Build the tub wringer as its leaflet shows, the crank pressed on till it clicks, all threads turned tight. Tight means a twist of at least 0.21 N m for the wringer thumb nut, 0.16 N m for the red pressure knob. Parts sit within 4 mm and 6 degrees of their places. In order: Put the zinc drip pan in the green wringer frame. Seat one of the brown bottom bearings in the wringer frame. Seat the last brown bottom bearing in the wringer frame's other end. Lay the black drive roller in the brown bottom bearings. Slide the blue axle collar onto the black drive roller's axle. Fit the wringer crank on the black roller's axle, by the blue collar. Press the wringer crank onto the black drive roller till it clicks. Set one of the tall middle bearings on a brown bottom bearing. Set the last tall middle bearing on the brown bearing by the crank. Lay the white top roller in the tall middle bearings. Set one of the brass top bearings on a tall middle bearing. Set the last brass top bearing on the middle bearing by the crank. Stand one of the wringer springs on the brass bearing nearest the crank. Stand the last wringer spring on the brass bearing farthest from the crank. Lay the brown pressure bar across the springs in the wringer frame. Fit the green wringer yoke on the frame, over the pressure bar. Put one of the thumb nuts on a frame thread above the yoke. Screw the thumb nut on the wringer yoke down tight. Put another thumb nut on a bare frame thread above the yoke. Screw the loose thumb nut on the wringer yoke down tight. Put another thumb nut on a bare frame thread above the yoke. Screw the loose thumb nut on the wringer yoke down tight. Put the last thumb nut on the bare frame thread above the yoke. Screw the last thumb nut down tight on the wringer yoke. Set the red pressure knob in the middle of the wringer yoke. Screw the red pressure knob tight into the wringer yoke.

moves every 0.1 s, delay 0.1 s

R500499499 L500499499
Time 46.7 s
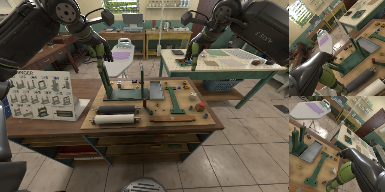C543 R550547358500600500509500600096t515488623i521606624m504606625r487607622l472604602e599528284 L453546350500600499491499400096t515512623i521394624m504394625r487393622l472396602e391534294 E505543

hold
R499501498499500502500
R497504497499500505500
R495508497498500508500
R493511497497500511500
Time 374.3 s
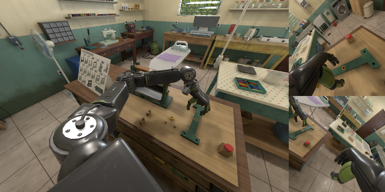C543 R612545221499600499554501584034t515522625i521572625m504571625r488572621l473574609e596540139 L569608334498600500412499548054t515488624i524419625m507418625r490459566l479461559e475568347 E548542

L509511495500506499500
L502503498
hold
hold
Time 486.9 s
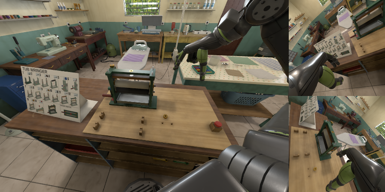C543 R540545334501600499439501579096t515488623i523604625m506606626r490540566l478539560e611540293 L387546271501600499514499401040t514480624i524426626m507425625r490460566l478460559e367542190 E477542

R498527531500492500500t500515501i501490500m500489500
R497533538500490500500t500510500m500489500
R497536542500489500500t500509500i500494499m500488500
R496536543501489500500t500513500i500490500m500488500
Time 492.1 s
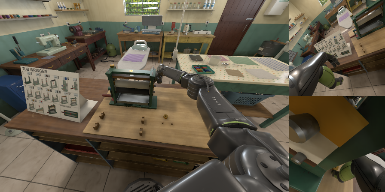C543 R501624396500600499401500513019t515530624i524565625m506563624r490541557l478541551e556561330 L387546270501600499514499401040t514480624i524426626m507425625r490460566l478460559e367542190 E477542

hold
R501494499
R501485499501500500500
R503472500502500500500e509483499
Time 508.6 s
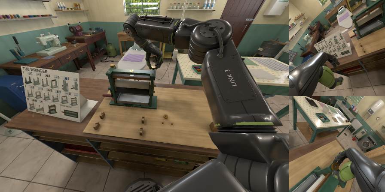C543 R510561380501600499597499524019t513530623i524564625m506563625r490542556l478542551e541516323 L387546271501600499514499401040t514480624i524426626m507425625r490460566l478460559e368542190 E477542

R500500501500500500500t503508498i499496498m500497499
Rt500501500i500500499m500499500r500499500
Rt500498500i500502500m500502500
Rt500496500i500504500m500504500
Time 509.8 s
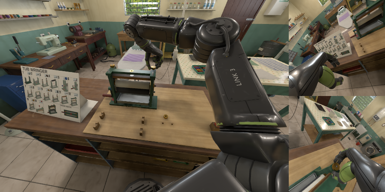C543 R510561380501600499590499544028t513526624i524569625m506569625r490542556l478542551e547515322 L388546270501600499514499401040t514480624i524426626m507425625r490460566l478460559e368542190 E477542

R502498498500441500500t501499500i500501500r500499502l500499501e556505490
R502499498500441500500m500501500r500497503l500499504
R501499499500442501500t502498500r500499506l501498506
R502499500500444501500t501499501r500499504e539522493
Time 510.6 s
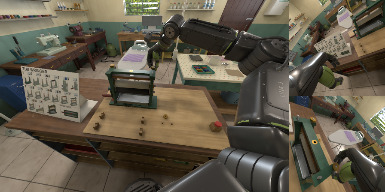C543 R510561379502600499446502584030t514524624i524570625m506569625r490540562l479539558e583526316 L387546271501600499514499401040t514480624i524426626m507425625r490460566l478460559e367542190 E477542

R501499501500450501500t501505500i500496500e485530518
R501500500500458501500t500505500i500495500m500496500e479528519
R501501499500478500500t500503499i500498500m500499500
R501499498500503500500t501515495i499493498m500494498r500501498l500500498e501506501
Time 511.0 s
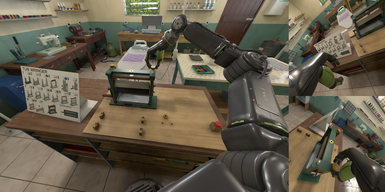C543 R510561380500600499405501531022t515528625i524567625m506565625r490540566l478539560e579537322 L387546271501600499514499401040t514480624i524426626m507425625r490460566l478460559e367542190 E477542

R501498498500529500500t502526491i498488496m500490496r500500497l501500497
R501499498500546500500t503525491
R500499498500551500500i498487496m499490496r500500497l501501497
R499499498500552500500t505520493i498488496r500500497
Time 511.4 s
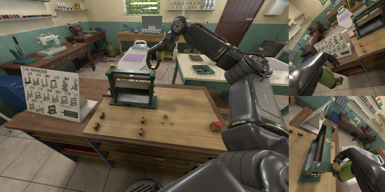C543 R510562380501600499420501560018t513532624i524566625m507564625r491540563l479539557e583538320 L387546270501600499514499401040t514480624i524426626m507425625r490460566l478460559e367542190 E477542

R499499499500553500500t505518494i498489497m499491497l500500498e489482501
R499499499500555499500t505517495m500492497r500500497l500500498
R499499499500557499500t504516495i498490498m500494498l500500498e466478509
R499499500500559499500t504515496i498491498r499501497l500501498
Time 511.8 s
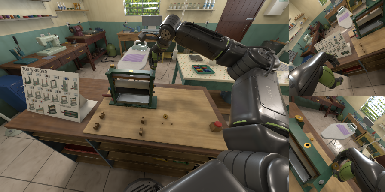C543 R510561380500600499486501599018t514531624i524566625m505563624r491540560l479540555e579531320 L387546271501600499514499401040t514480624i524426626m507425625r490460566l478460559e367542190 E477542

R499500500500560499500t504514496m500495498l500501498e448480510
R499501500499559499500t504514496i499492497m501496498l500501498e443473504
R499501500499559499500t504513497i499493498r500501499e437468497
R500500500500559499500t504511497i499494498m500497499e434477495
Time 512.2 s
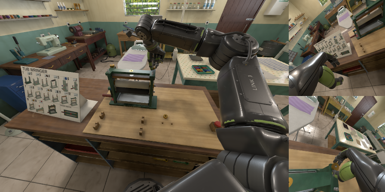C543 R510561380500600499567501575019t514530624i524565625m506563624r490541557l478541552e559521324 L387546271501600499514499401040t514480624i524426626m507425625r490460566l478460559e367542190 E477542

R500499500500543499500t502505499i499497500m500498500
R500499500500519500500t500499500i500501500m499500500r500499500l500500501
Rt500497500i500502500m500501500
Rt501495500i500504500m500503499
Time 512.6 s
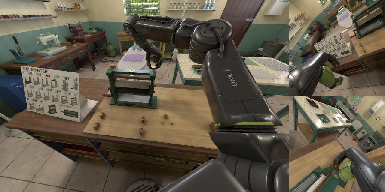C543 R510561380501600500597499524021t513530624i524566626m506565625r490541557l478541552e542516323 L387546271501600499514499401040t514480624i524426626m507425625r490460566l478460559e368542190 E477542

Rt501496500
Ri500502500
Rt501498500m500501501r500499502l500500502
Rm500501501r500501504l500500503
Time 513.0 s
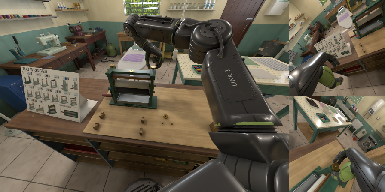C543 R509561380500600499597500524029t514525624i524570626m506568624r490540557l478541552e541516322 L387546270501600499514499401040t514480624i524426626m507425625r490460566l478460559e368542190 E477542

R502499499500483500500r500501504l500500502e514493497
R502499499500459500500r500500503l500500502
R503498498500445500500r500499503
R503498498500441500500r500500502e557499491
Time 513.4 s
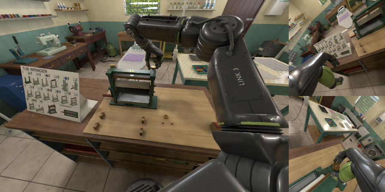C543 R510561380501600499587500550030t515524624i524570626m506569625r490541561l478541555e549514321 L388546270501600499514499401040t514480624i524426626m507425625r490460566l478460559e368542190 E477542

R502499499500441501500r500500502l500500501
R502499499500441501500r500500502l500500501e553515490
R502499500500443501500m501501500r500500503l501498503
R502498500500446501500
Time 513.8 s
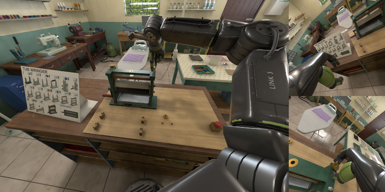C543 R510561380501600499517501599030t515524624i524570626m506569625r490540564l478541556e572517317 L387546270501600499514499401040t514480624i524426626m507425625r490460566l478460559e367542190 E477542

R502499500500449501500e525521497
R502499500500452501500
R502499500500453501500t500504500i500495500m500495500l500500501
R501499501500451501500e496527512
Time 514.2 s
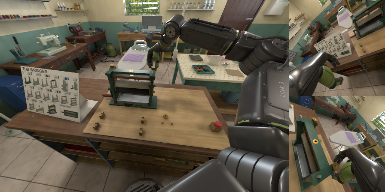C543 R510561379502600499444502583031t515524624i524570626m507570625r490540566l479539559e583526316 L387546271501600499514499401040t514480624i524426626m507425625r490460566l478460559e367542190 E477542

R501498501500450501500t500504500i500494500m500495500e483531519
R501500500500462501500t500504500m500496500e480526518
R501501499500482501500t501504499i499496499m500497499
R502500498500509500500t502515495i498492497m499493497r500500497l501500498
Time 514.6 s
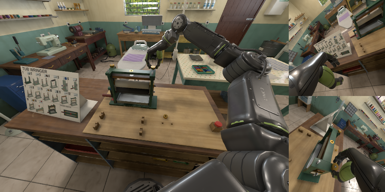C543 R510561380500600499405501530022t515528624i524565626m507565625r490540566l478539560e579537322 L387546271501600499514499401040t514480624i524426626m507425625r490460566l478460559e367542190 E477542

R502499498500533499500t502525491i498488496m499490495
R501499498500547499500t501515496i499492498m500494498r500500497l501500497
R501499498500550500500t502515495i498490497m500493497r500500497l501500497
R500499498500550500500t503517495i498489497m500492497r500500497
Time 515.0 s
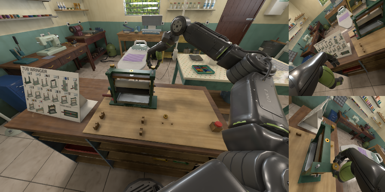C543 R510561380501600499422502563019t514531623i524565625m506564625r490540563l479539558e583536319 L387546270501600499514499401040t514480624i524426626m507425625r490460566l478460559e367542190 E477542

R500499499500552500500t503516495r500500497l500500498
R499499499500555500500t503515496i498490497m500492497r500500497l500500498
R499500499500557499500t503514496m500493497l500500498e465479510
R499500499500559499500i498491497r500501497l500501498
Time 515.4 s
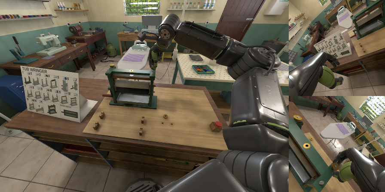C543 R510561380500600499488501599019t514530624i524564625m506564625r490540560l479539554e579531320 L387546270501600499514499401040t514480624i524426626m507425625r490460566l478460559e367542190 E477542

R499500499500560499500t503513496i498492498m500494498l500501498e447479510
R499501499499560499500e441472503
R499501500499560498500t504514496r499501499l500501499e436470496
R500500500500559498500e434480495
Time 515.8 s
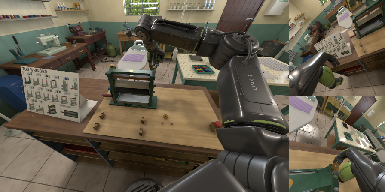C543 R510561380500600499568501573019t513530624i524564625m506564624r491541557l479540552e559521323 L387546271501600499514499401040t514480624i524426626m507425625r490460566l478460559e367542190 E477542

R500500500500540499500
R500500500500516500500i499491497r500502499l500501499
hold
hold
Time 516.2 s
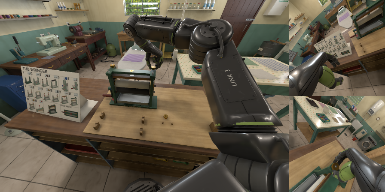C543 R510561380501600499597499524019t514530624i524565625m506564625r490542556l478541551e541516323 L387546271501600499514499401040t514480624i524426626m507425625r490460566l478460559e368542190 E477542

R500500499500500500500t503512497i499493498m500494498
Rt501505499i499497499m500498499
R500500500t500499500i500501500m500501500
Rt500497500i500503500m500503500
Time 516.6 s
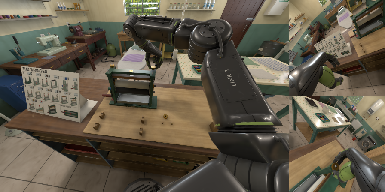C543 R510561380501600499597499523019t514530624i524565625m506564625r490543556l478542551e541516323 L387546271501600499514499401040t514480624i524426626m507425625r490460566l478460559e367542190 E477542

Rt500496500i500503500m500504500
hold
hold
Ri500501500
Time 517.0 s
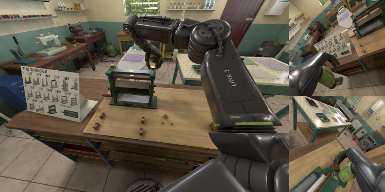C543 R509562380501600499597499523027t513526624i524568625m506569625r490543556l478542551e540516322 L387546271501600499514499401040t514480624i524426626m507425625r490460566l478460559e368542190 E477542

R502498499500498500500
R502498499500480500500e518491496
R502499499500457501500
R503499498500445501500r500499501l500500501
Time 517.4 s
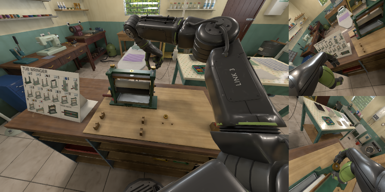C543 R509562380501600499590499543028t513526624i524569625m506569625r490543556l478542551e544515322 L388546270501600499514499401040t514480624i524426626m507425625r490460566l478460559e368542190 E477542

R504499498500442501500t501499500r500498503l501498503e557501490
R503498498500441500500i499501500r500497504l501497504e555507489
R502498499500441500500r500499506l500499503
R501498499500443501500t501499501r500499504l500499502
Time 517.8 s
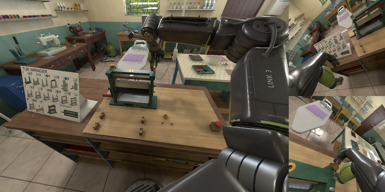C543 R510561379502600499525501597029t514525624i524569625m506569625r490540559l479540554e567514318 L387546270501600499514499401040t514480624i524426626m507425625r490460566l478460559e367542190 E477542

R502499500500447501500l500500502e535522494
R502499500500449501500m501500500r500500502
R502498501500451501500r500500502l500500502
R502499501500452501500r500500502
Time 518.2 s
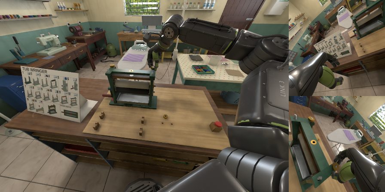C543 R510561379502600499449502586031t515524625i523570625m506569625r490540563l478539556e582524315 L387546271501600499514499401040t514480624i524426626m507425625r490460566l478460559e367542190 E477542

R501499501500452501500r500500502l501500502e495530513
R501499500500450501500t500503500i500498500m500498500r500500502l501500502e482536521
R502501500500448500500t500506500i500495500m500496500e467531525
R501501501500447500500t500506500m500496500l500500501
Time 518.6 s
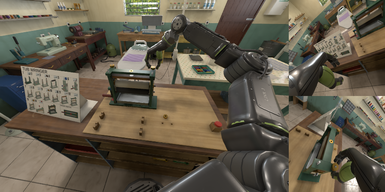C543 R510561380501600500405501530028t515525625i523569625m507568625r490540566l479539559e580536321 L387546271501600499514499401040t514480624i524426626m507425625r490460566l478460559e367542190 E477542

R500501499499458501500i500495500m500496500
R500499498500479500500t501503499i500498499m499499500
R501498498500506499500t501511496i499495498m499497498r500500498l500500498
R502498498500531499500t502518493i499492497m499494497r500500497
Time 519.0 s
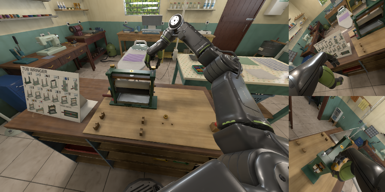C543 R510562380501600499401501484022t515529625i524566625m506565625r490540566l479539559e567539327 L387546270501600499514499401040t514480624i524426626m507425625r490460566l478460559e368542189 E477542

R503498498500546500500t502519494r500500497l501500497
R501498497501551501500t504520493i499490497m500493497r500500497e537497483
R500498497501552500500t504521493i498488497m500491497r500500497l501501498
R499498498500552500500t504520493r500500497l501501498
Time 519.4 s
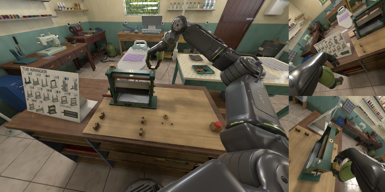C543 R510562380501600499412502548018t513532623i524566625m506564624r490540562l479539556e580540322 L387546270501600499514499401040t514480624i524426626m507425625r490460566l478460559e367542189 E477542

R498498498500552500500i498487497m500490497r500500497l500500498
R498498498501553500500t505520493i498488497m500491497r500500497l500500498
R498499499501555500500t505518494i498489497m500492497l500500498e480483506
R498499499500557500500t505516495i498491497m500494497r500501498l500501498e468478509
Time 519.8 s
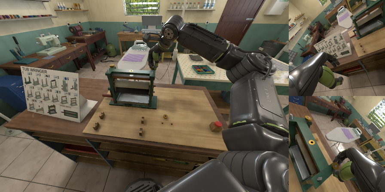C543 R510562379501600499471501596018t513532624i524565625m506563624r490540559l479540553e582536320 L387546270501600499514499401040t514480624i524426626m507425625r490460566l478460559e367542190 E477542

R498499500500559499500t505515496m500495498e458476510
R498499500500560499500t504514496i499492498r500501499l500501499e450478510
R498500500500560499500i499493498m500496499r499501499l500501499e444472505
R498500500500560498500e438466498
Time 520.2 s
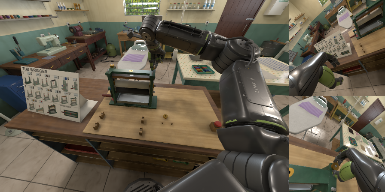C543 R510562380500600499555501584018t513531624i523565625m506563624r491541557l479541552e566527324 L387546271501600499514499401040t514480624i524426626m507425625r490460566l478460559e367542190 E477542

R499500501500560498500t505514496r499501499e433470493
R500499501500547499500t503507498i500496499m500498499e446485494
R500498501501524500500t500499500i500499500m500499500r501500500
R501499501t500497500i500502500m500501500
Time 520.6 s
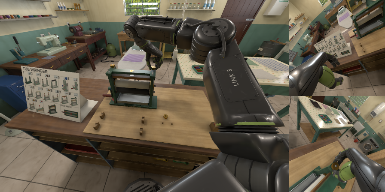C543 R510562380501600499597500525019t513531624i524566625m506565624r490542556l478542551e543516323 L387546271501600499514499401040t514480624i524426626m507425625r490460566l478460559e368542190 E477542

Rt500495500i500503500m500503500
Ri500504500
Ri500501500
Rt501498500r499499502l500499501
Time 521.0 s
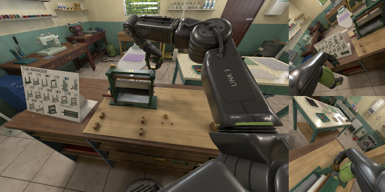C543 R509562380500600499597500523027t513526624i524570625m506568625r491542557l478542551e540516322 L387546270501600499514499401040t514480624i524426626m507425625r490460566l478460559e367542190 E477542

hold
R502499499500487500500l500499501
R502499499500463500500r500500501l500500502
R503498499500447500500e551491492
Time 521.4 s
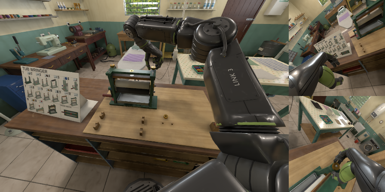C543 R510562380501600499593499537028t514525624i524569625m506568625r490540558l478541552e543515322 L388546270501600499514499401040t514480624i524426626m507425625r490460566l478460559e368542190 E477542

R503498498500442501500
R502499498500441501500r500500502l501500501e556506490
R502499499500441501500t501499500i500501500m500501500r500500503l501498503
R502498500500443501500r500500504l501499504
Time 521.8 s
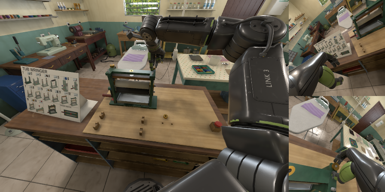C543 R509562380501600499532501595029t514525624i524569625m506568625r490540560l478541554e566514318 L387546270501600499514499401040t514480624i524426626m507425625r490460566l478460559e367542190 E477542

R502499500500446501500l500499504e539522493
R502499500500448501500r500500502l500500502
R502499500500450501500r500500502l500500502
R502499501500453501500r500500502
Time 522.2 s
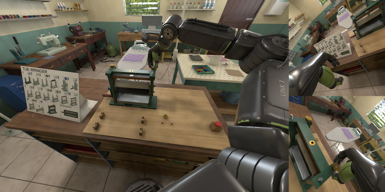C543 R510561379501600499454502589030t514524624i524570625m506569625r490540564l478539558e582523315 L387546271501600499514499401040t514480624i524426626m507425625r490460566l478460559e367542190 E477542

R501499501500452501500r500500502e497525511
R501499501500450501500e485533519
R501500501500448501500t501503500i500496500m501496500e472532523
R502501500500447500500
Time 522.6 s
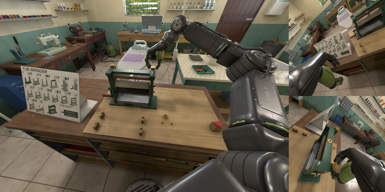C543 R510561380501600499406501535030t514524624i524570625m506569625r490540566l479539559e581534320 L387546271501600499514499401040t514480624i524426626m507425625r490460566l478460559e367542190 E477542

R500500499500453500500i500496500
R500499498500472500500t500503501i500501500m500501501
Ri500501500
R502498498501499500500t500501500i500498500m500499500
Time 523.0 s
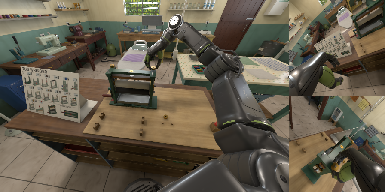C543 R510562380501600499402500482024t515527624i524567625m507567625r490540566l479539559e567539327 L387547270501600499514499401040t514480624i524426626m507425625r490460566l478460559e368542189 E477542

Rt502515495i499490498m499491497r500500498l500500498
Rt503526490i498485496m499485494r500500497
Rt502523492m499487495l501500497
R501499499500507500500t502521493i498487496r500500497
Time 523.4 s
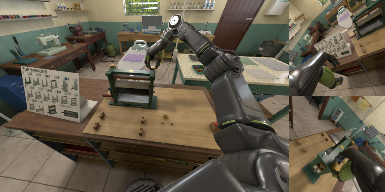C543 R510562380500600499402500482019t515531623i524565625m506564625r490540564l478540558e566539327 L387546270501600499514499401040t514480624i524426626m507425625r490460566l478460559e367542190 E477542

R501499499500527500500t502520493m500490496r500500497l501501498
R502499499500545499500t502518494i499490497m500491497l501500498
R502499498500551500500t502516495i499491497m500493497r500500497l500500498
R501499498500551501500l500500498e527493485
